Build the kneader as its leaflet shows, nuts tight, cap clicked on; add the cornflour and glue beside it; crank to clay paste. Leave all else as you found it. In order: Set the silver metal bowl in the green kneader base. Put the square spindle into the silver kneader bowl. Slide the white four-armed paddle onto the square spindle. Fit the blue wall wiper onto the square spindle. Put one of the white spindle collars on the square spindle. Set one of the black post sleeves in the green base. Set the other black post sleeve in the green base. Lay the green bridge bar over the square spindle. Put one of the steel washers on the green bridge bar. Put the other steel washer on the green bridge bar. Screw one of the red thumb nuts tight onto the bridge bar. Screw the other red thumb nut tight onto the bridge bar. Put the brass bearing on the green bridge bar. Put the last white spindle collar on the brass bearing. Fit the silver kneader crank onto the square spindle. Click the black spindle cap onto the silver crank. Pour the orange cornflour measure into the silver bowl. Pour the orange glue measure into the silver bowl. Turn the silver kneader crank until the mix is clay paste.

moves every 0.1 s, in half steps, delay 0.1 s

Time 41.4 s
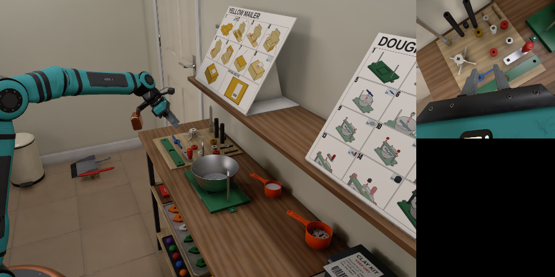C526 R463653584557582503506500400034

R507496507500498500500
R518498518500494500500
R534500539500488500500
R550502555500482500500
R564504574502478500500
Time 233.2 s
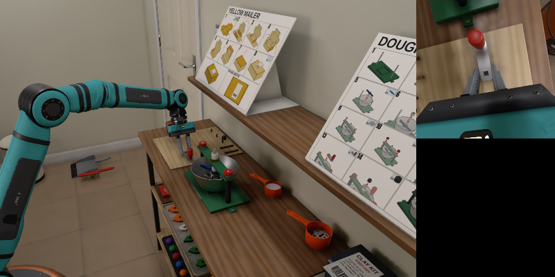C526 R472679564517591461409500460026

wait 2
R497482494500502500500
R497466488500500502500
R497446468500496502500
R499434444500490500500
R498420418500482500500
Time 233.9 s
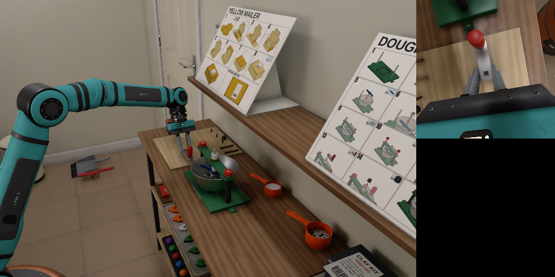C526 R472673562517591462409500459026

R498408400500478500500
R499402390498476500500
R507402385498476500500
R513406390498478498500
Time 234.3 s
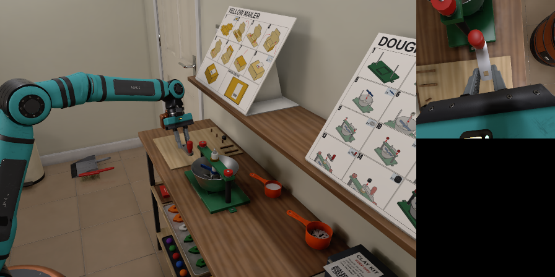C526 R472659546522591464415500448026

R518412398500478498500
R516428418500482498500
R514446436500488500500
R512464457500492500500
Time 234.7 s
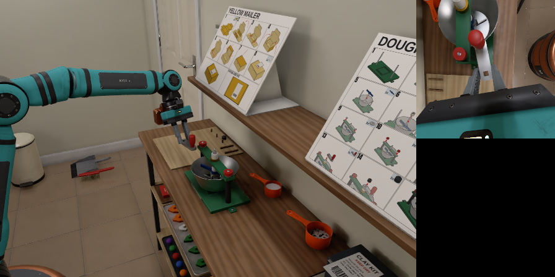C526 R476646530526591467422500438026

R513472465500494500500
R522466454500490500500
R536456436500486498500
R562456418500482498500
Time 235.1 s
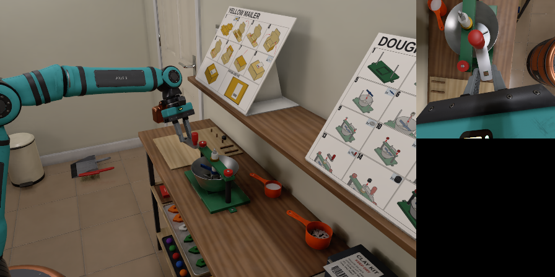C526 R479641524527591468425500434026

R586464409500480498500
R604482415498482500500
R609496427498484500500
R593504445498488498500
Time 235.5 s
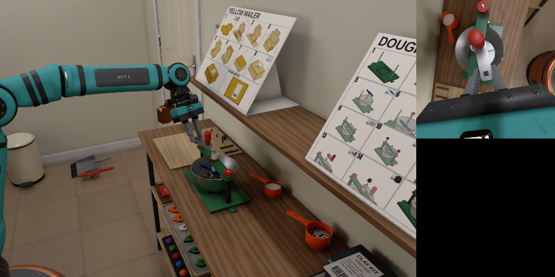C526 R493636510531591472432500426026

R569506461500492498500
R538502478500494498500
hold
hold
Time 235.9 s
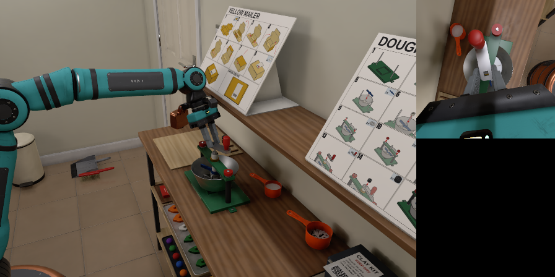C526 R504637504532591473436500423026

hold
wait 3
R498500498
R500504498
R500508500502498498500
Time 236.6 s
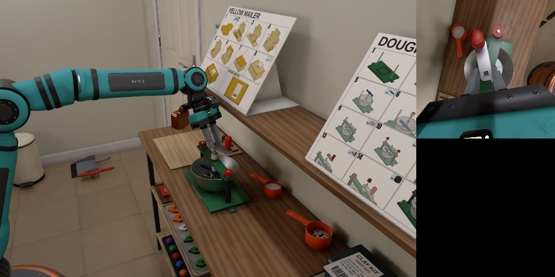C526 R504638504533591473437500423026

R500510500
R498510500
R498510498
R498510498
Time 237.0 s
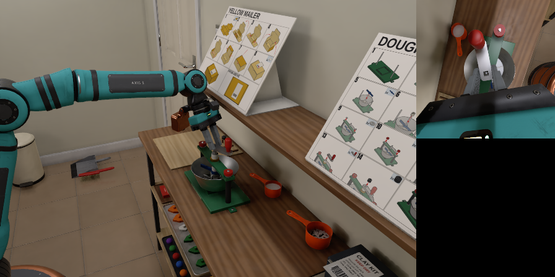C526 R505640504533591474437501422026

R500510498
R500510498
R500510498
R498510498
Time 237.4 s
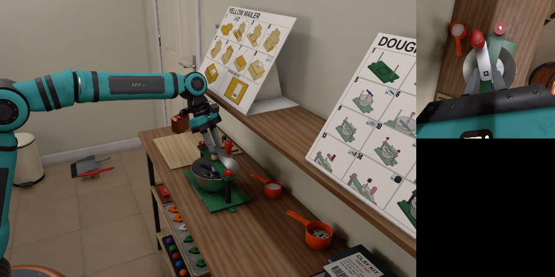C526 R505642504534591474437501422026

R498510498
R498508498
hold
hold
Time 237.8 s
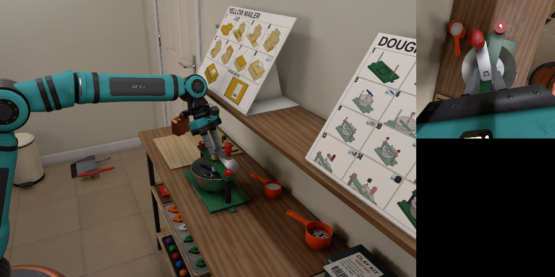C526 R505644504533591474437501422026

hold
hold
R498498498500500500516
hold
hold
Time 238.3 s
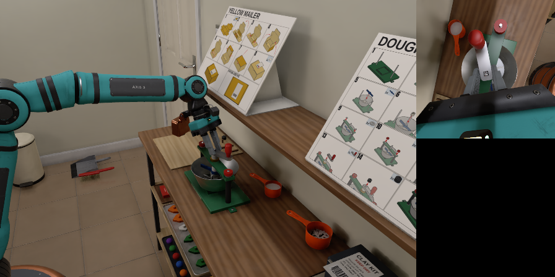C526 R505644504533591474437501422042

hold
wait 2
R494482503
R487466509
R478448520
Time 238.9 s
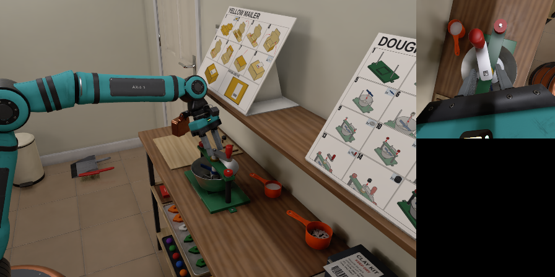C526 R504643504533591474437501422042

R469444533498500498496
R465462556494500497500
R459488578489500495500
R458516601487500495500
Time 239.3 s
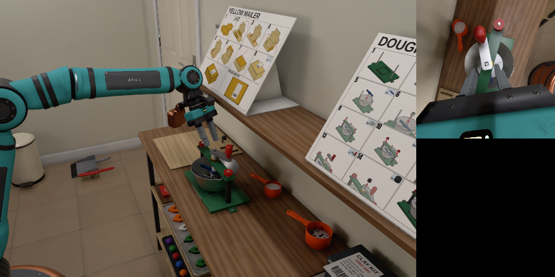C526 R500636511534590472437500422038

R457532615487498493500
R464542622489494491500
R470548628491490489500
R476552627493484489500
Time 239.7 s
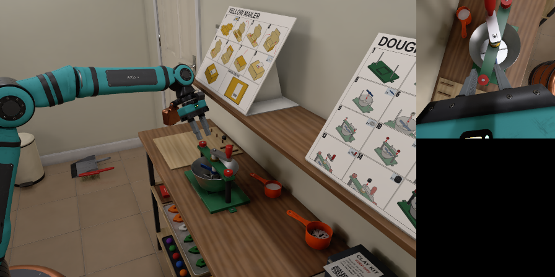C526 R493641530539586466438497421038

R482554628493482487500
R486554628493480489500
R493554629493480489500
R503554630495480492500
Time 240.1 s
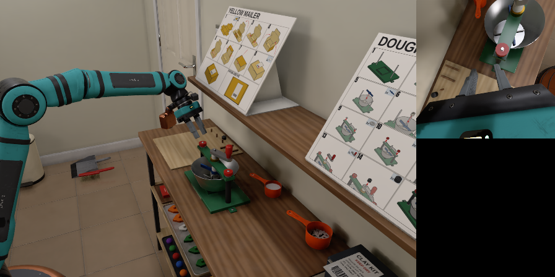C526 R490651551548581467446497416038

R515552629497480494500
R533548627500480500500
R549544626502480504500
R566540620507480509500
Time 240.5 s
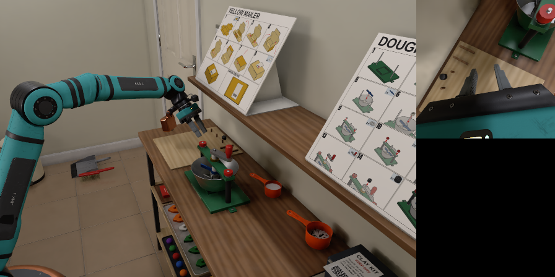C526 R492659573553579471456497410038

R576536615509480513500
R581530605512482515500
R577526593512482515500
R563518572509486511500
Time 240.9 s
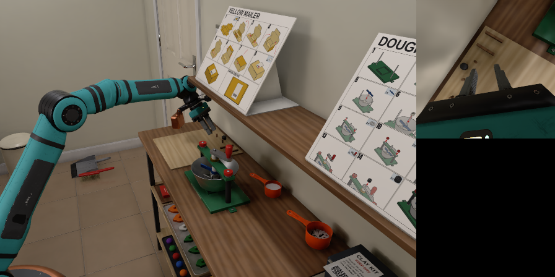C526 R504666592549585480466498406038

R545512552507488507500
R525504528504494504500
R511500511
hold
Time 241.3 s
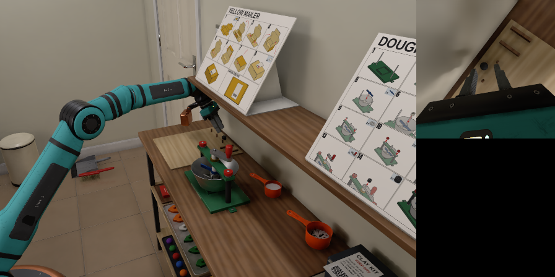C526 R512668601546588485471499404038

hold
R500496498
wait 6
R500508498
R500522498
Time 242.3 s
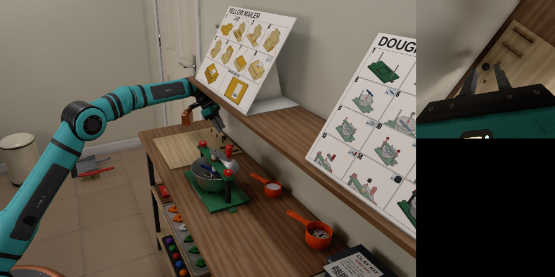C526 R512669601546588486471500404038

R508536495
R513542493
R517538492502500500500
R515528492
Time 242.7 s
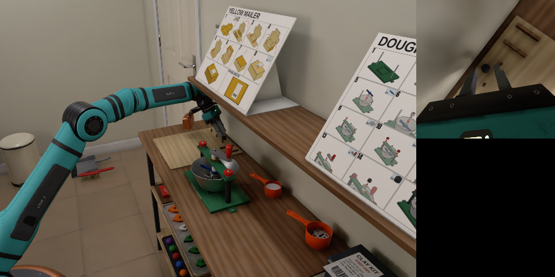C526 R514676601546588486471500404038

R510514495
hold
hold
R498498498500500500462
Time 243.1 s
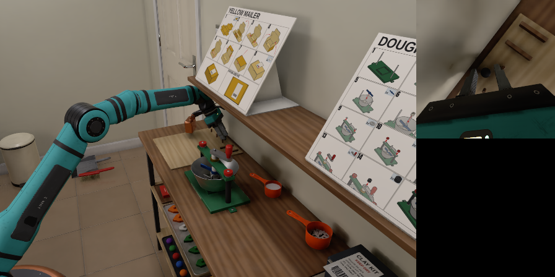C526 R515678601546588486471500404038

hold
hold
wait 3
R498482496
R491468495500498498500
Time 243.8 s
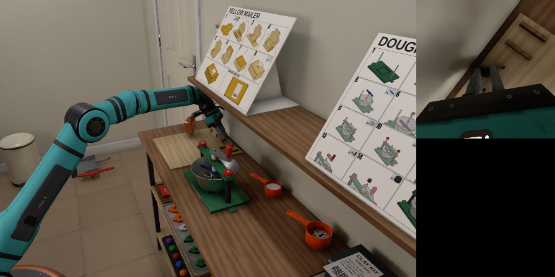C526 R515678601546588486471500404021

R472454485500500498500
R447446471
R419440456500504500500
R402432445
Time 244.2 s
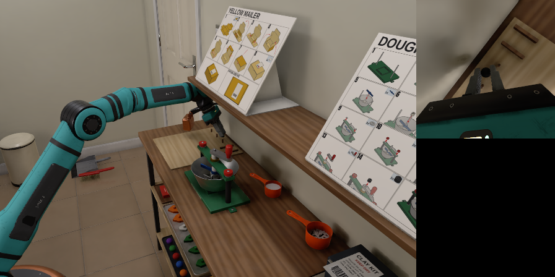C526 R510672598547587486472500404021

R392428440500506502500
R387426439500506502500
R385426437500506502500
R387426435500506500500
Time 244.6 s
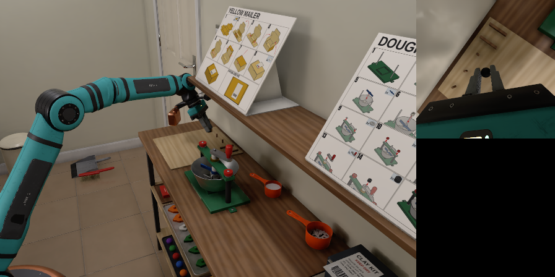C526 R493660588547587485469500405021

R398426422500506500500
R415428410
R442434399500504502500
R468444397
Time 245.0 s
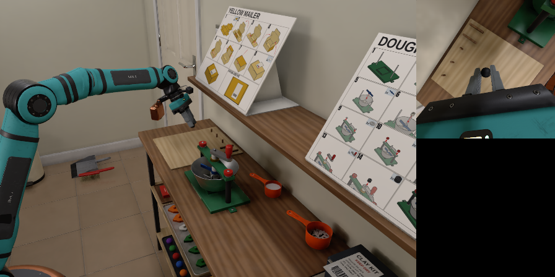C526 R477649575547587484466501406021

R487460413
R500474434
R503482453
R508484457
